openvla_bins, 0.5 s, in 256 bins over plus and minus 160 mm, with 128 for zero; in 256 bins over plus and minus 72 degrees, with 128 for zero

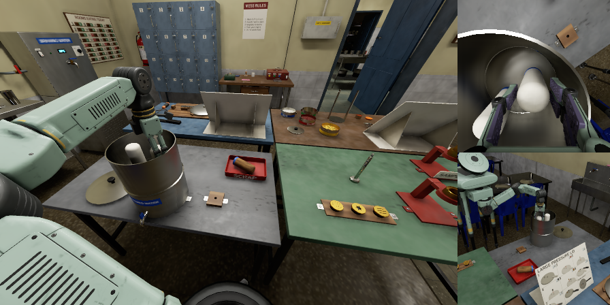R -260 1 563, 0 80 60, 68 44 -59, 59. Base. Camera 608, 0 -79 -61

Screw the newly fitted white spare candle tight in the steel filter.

128 128 128 128 43 64 125 128 128 128
